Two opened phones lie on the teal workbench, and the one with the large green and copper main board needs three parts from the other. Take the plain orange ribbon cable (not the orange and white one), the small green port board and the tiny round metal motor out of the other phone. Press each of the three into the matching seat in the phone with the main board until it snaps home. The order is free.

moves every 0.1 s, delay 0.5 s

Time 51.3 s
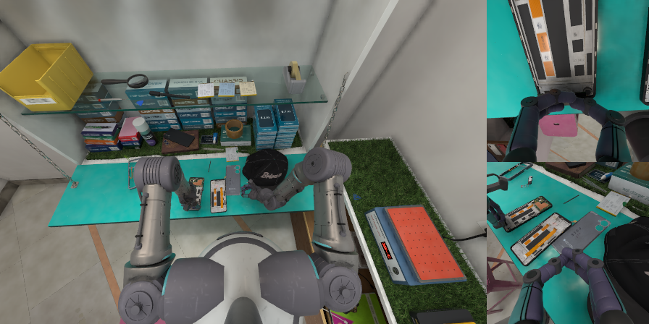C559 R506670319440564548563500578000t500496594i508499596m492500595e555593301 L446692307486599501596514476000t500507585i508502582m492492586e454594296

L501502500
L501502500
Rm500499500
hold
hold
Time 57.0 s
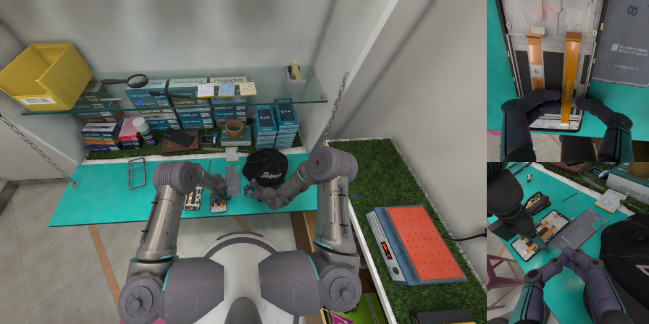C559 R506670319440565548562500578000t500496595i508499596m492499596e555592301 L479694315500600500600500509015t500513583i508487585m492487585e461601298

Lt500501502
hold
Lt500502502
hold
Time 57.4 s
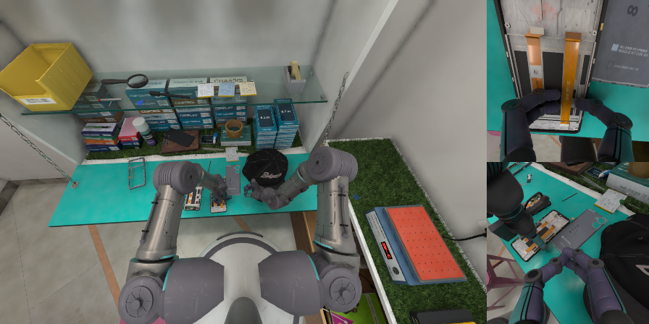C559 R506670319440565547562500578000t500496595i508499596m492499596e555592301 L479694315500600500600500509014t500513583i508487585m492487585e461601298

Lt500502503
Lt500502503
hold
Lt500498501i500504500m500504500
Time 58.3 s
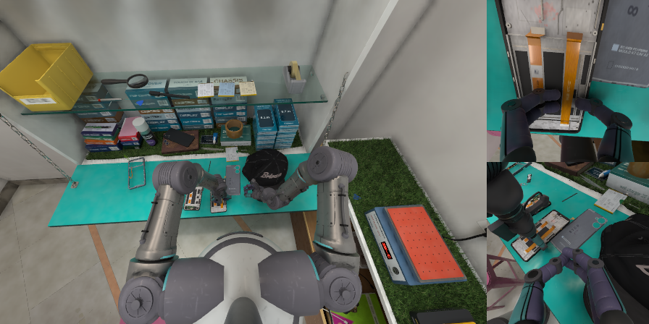C559 R506670319440565547562500578000t500496595i508499596m492499596e555592301 L479694315500600500600500509013t500512584i508488585m492488585e461601298

hold
L500502499
hold
hold
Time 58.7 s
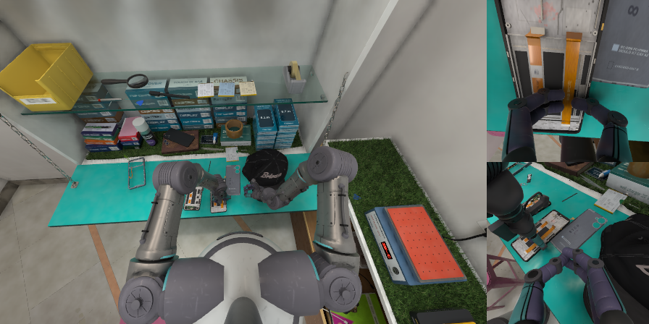C559 R506670319440565547562500578000t500496595i508499596m492499596e555592301 L479694315500600500600500509005t500509585i508492585m492493586e461601298

L500499500
L500497499
L500496499
L500495500
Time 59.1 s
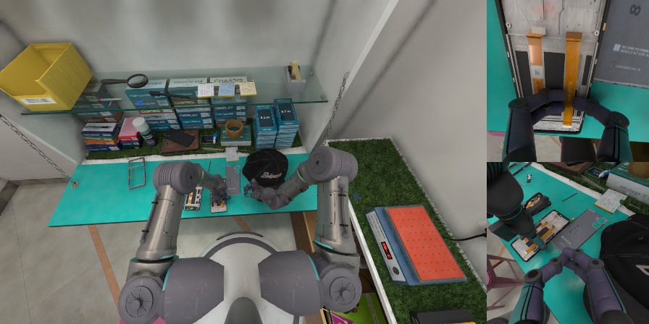C559 R506670319440565547562500578000t500496595i508499596m492499596e555592301 L479694315500600500600500509005t500509583i508492584m492493584e461602298

hold
Li500501500
hold
hold
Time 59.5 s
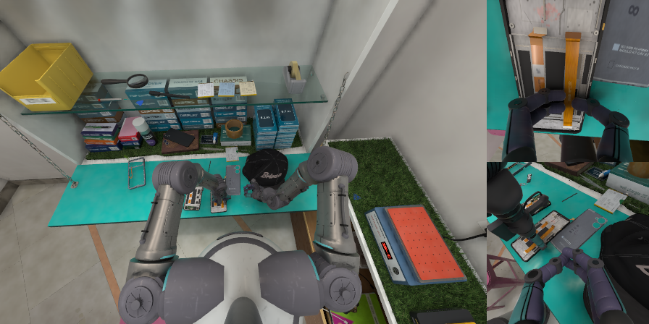C559 R506670319440565547562500578000t500496595i508499596m492499596e555592301 L479693315500600500600500509005t500509583i508492584m492493584e461601298

L493494500500501500500t500499500
L485489500500502500500
L476491501500503500500
L469496502500504500500
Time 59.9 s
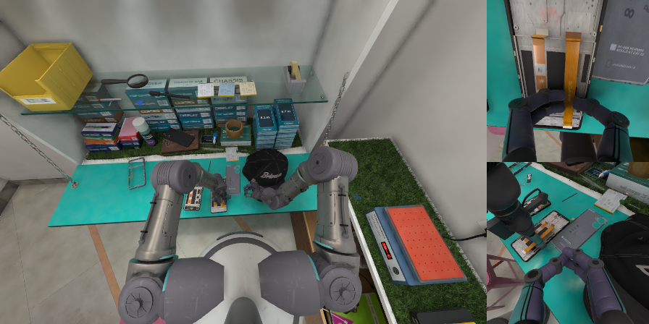C559 R506670319440565547562500578000t500496595i508499596m492499596e555592301 L479692315500600500600500509005t500510583i508493584m492493584e460600298

L465499502500505500500
L464501502500505500500
L465503502500505500500
L467505502500504500500
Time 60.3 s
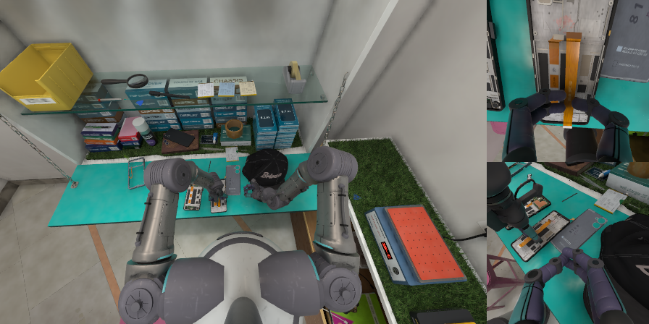C559 R506670319440565547562500578000t500496595i508499596m492499596e555592301 L473689315500600500600500506005t500509583i508493584m492493584e455597297

L476506501500503500500
L486506500e494505499
L494504500
hold
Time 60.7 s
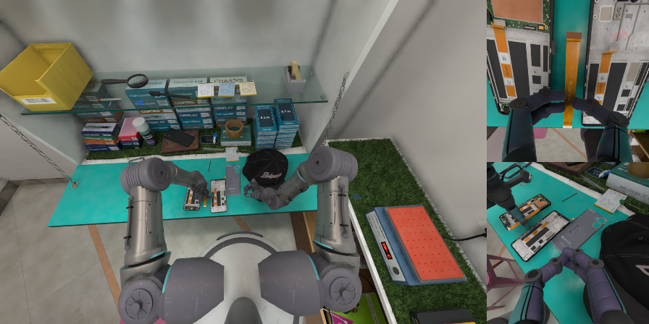C559 R506670319440565547562500578000t500496595i508499596m492499596e555592301 L455690317500600500600500498005t500509583i508493584m492493585e441598295

hold
hold
L501502501500502500500
L501504502
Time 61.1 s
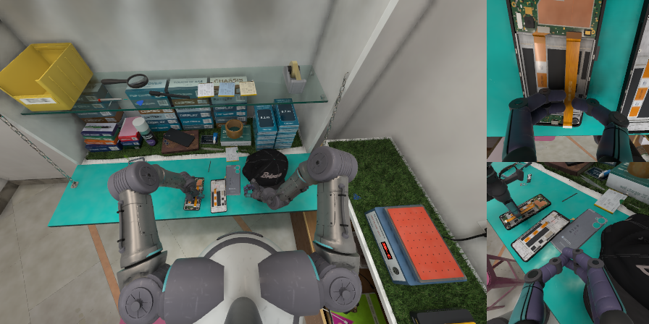C559 R506670319440565547562500578000t500496595i508499596m492499596e555592301 L450692317500600500600500496005t500509583i508493584m492493585e437600294

L501504501500501500500
L501502500
L500501500
hold
hold
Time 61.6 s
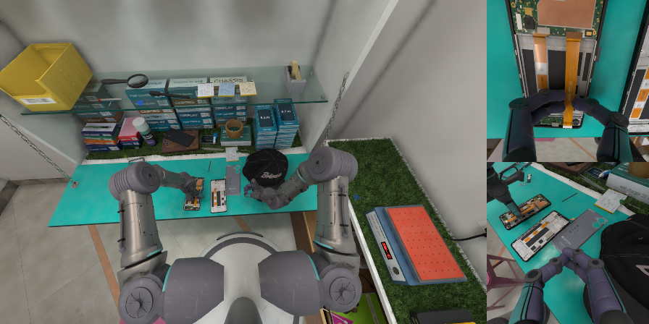C559 R506670319440565547562500578000t500496595i508499596m492499596e555592301 L450693317500600500600500494005t500509583i508493584m492493585e437601295

hold
hold
Lt500501500i500498500m500498500
Lt500503500i500496500m500495500
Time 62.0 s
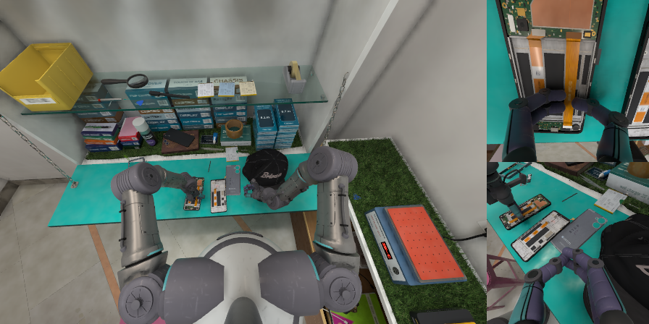C559 R506670319440565547562500578000t500496595i508499596m492499596e555592301 L450694317500600500600500494005t500509583i508493584m492493585e437602295

Lt500504500i500495500m500494500
hold
hold
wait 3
L500499500
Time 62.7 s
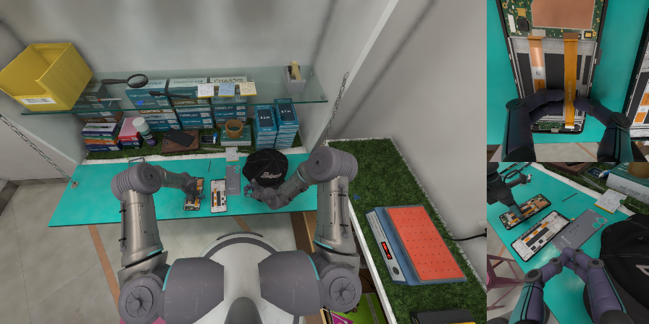C559 R506670319440565547562500578000t500496595i508499596m492499596e555592301 L450694317500600500600500494012t500512583i508489584m492489584e437602295

L500497500t500500501
L500494500
L499494500
L496497500
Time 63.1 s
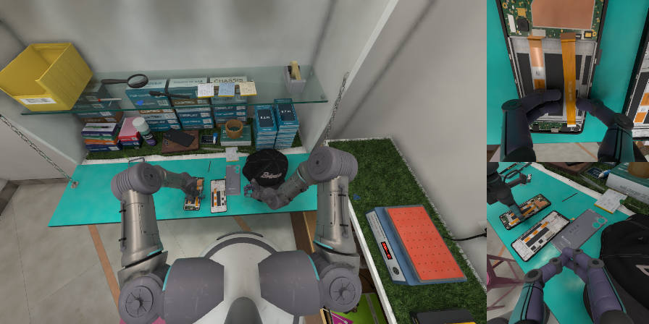C559 R506670319440565547562500578000t500496595i508499596m492499596e555592301 L450694317500600500600500494015t500513583i508488585m492487585e437602295

L494501501
L496504501
L498505500
L499504500
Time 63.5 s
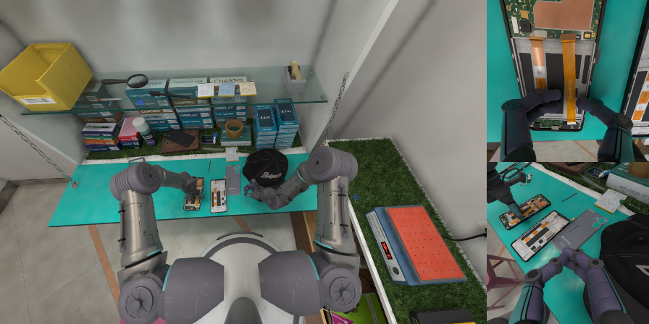C559 R506670319440565547562500578000t500496595i508499596m492499596e555592301 L450692318500600500600500494015t500514584i508488585m492487585e436601294

L500504500
L500504499
hold
hold
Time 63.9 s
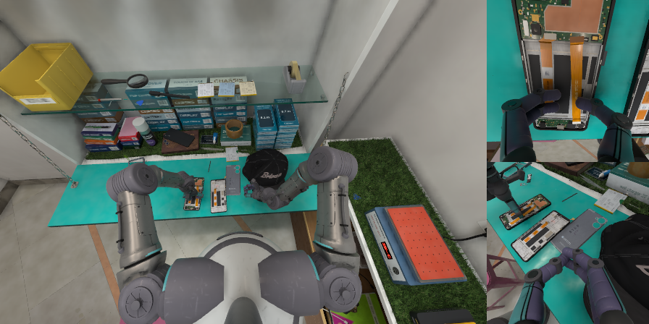C559 R506670319440565547562500578000t500496595i508499596m492499596e555592301 L448693318500600500600500494015t500513584i508488585m492487585e435602294

L499500500t500501501i500499501m500500501
L499498500
L500495500t500501501
L500493499
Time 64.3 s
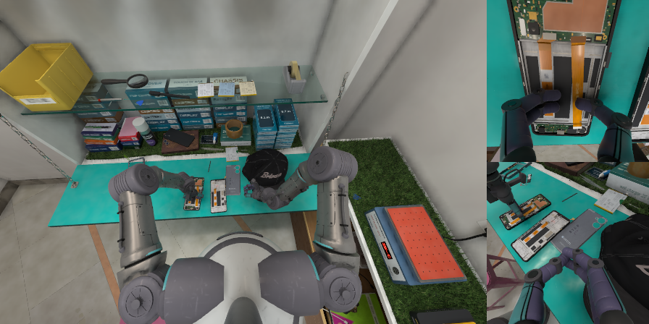C559 R506670319440565548562500578000t500496595i508499596m492499596e555592301 L448694318500600500600500494014t500513583i508488584m492487584e435603294

L500495499
hold
hold
L501500494501500502500
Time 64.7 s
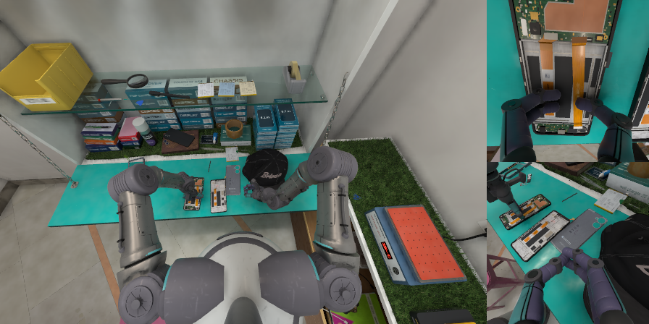C559 R506670319440565547562500578000t500496595i508499596m492499596e555592301 L448693318500600500600500494015t500514584i508487585m492487585e435602294

L501502487501499505500
L501502487500498505500
L501501490500498504500
L500502493
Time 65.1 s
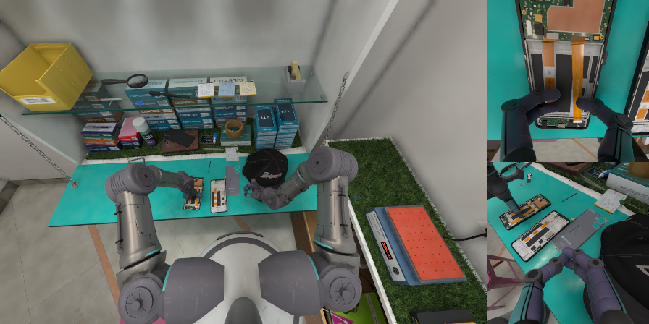C559 R506670319440565547562500578000t500496595i508499596m492499596e555592301 L448692318500600500600500494015t500514584i508487585m492487585e434601294

L500502497
L500502500
L500502500
hold
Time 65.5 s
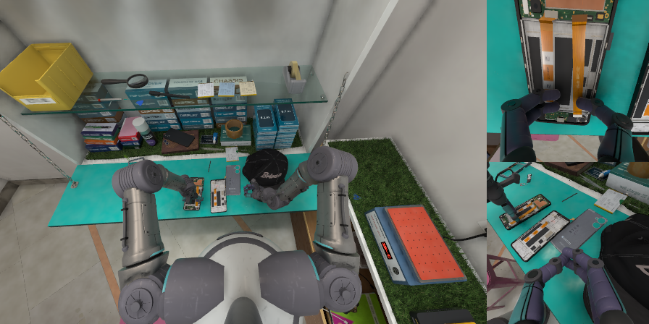C559 R506670319440565547562500578000t500496595i508499596m492499596e555592301 L448693313494600501600507496015t500514584i508487585m492487585e442598296

hold
L506497501500498498500
L512495502500496496500t500499500
L513498503500495496500
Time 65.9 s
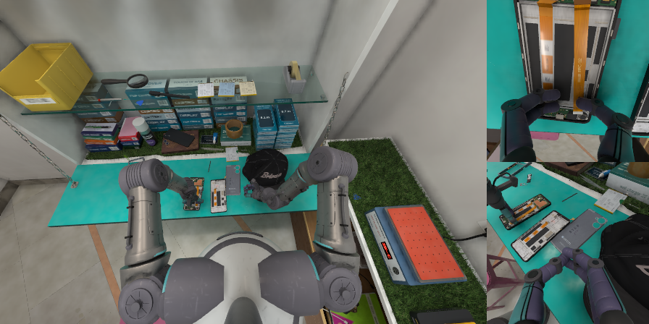C559 R506670319440565547562500578000t500496595i508499596m492499596e555592301 L448694312493600501600507496015t500514584i508487585m492487585e443598296

L511502502499496496500t500499500
L506504501
L502503500500499499500t500501500
L501502500
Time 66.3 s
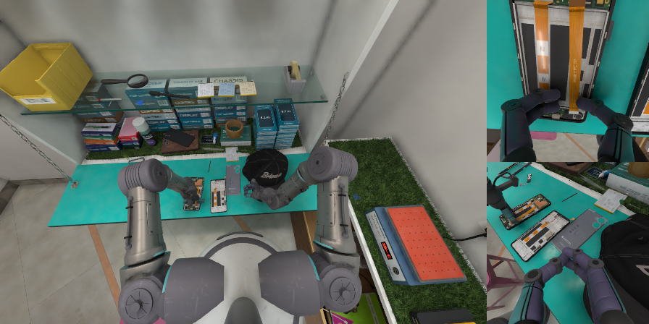C559 R506670319440565547562500578000t500496595i508499596m492499596e555592301 L451693313496600501600504499015t500514584i508487585m492487585e442598296

hold
L500501500
Li500501500
hold
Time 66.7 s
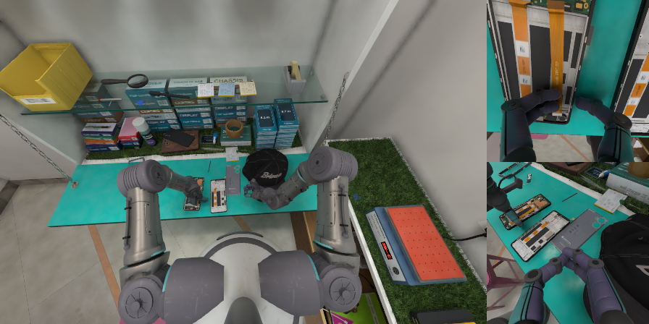C559 R506670319440565547562500578000t500496595i508499596m492499596e555592301 L454694313500600500600500503015t500513584i508487585m492487585e442600296

hold
L500501499500503500500
L499501499500505500500i500500501
L498501499500506500500
L498501499500506500500
L499501499500504500500
hold
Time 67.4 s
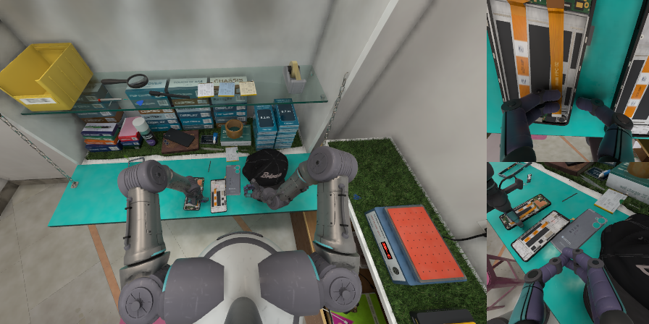C559 R506670319440565547562500578000t500496595i508499596m492499596e555592301 L454694313500600500600500501015t500514584i508488584m492488584e442600296

Li500498502m500498501
hold
R497500499 L499500501t500498500i500500501m500500501
R485503498501497501500 L498494509502502500500t500498499i500501500m500501500
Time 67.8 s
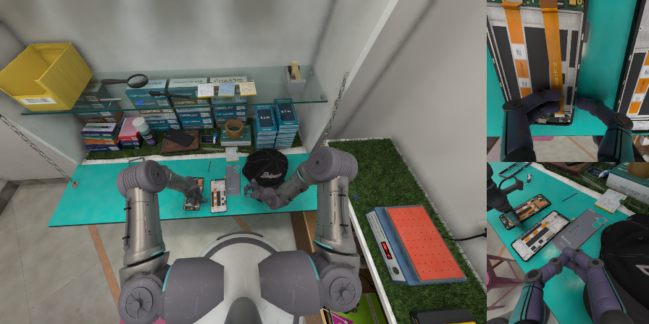C559 R506670319440565547562500578000t500496595i508499596m492499596e555592301 L453694313500600500600500494014t500514584i508489584m492488584e441600296

R471506497502494502500 L496488519503505500500
R462508495502493503500 L493490532505508501500t500499500m500501500e491504498
R457508494502492504500 L492495540507509501500e494511500
R455508494503491505500 L495500534
R454509494503491505500e474521500 L497503523502502500500
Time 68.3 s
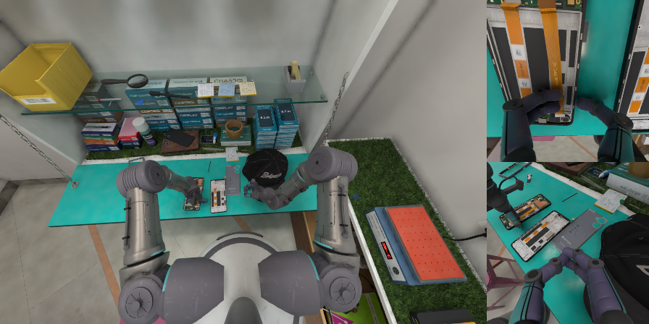C559 R505670318440564547562500579000t500496595i508499596m492499596e553593301 L453694314500600500600500493014t500513584i508488585m492488585e440600296

R454509494502492504500e475522498 L498502511501501500500
R455508495502492504500e475521496 L500500503i500499500
R455509495503491504500e476523495
R456511496503492504500 L500500500
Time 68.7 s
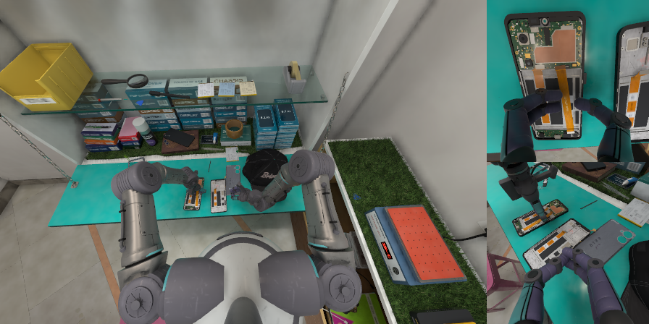C559 R487674316431559542552500585000t500496595i508499596m492499596e540600303 L450691328499600508598502483011t500512584i508489584m492489585e437605295

R458515501
R462520506500499501500
R473522506e489539487
R485520505
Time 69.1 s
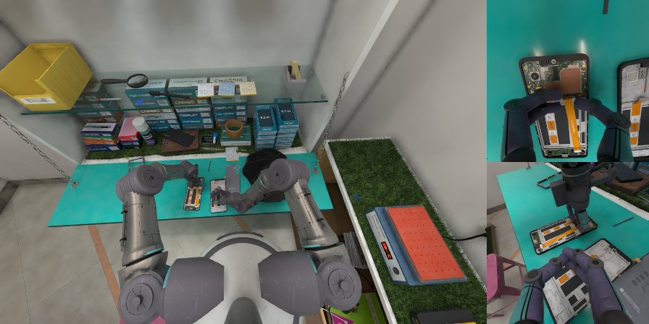C559 R467678314423553534541500591000t500496595i508499596m492499596e529610301 L450691333499600509598502482011t500512584i508489584m492489585e437606295

R495514503
R499507501
R500504500
R500503500
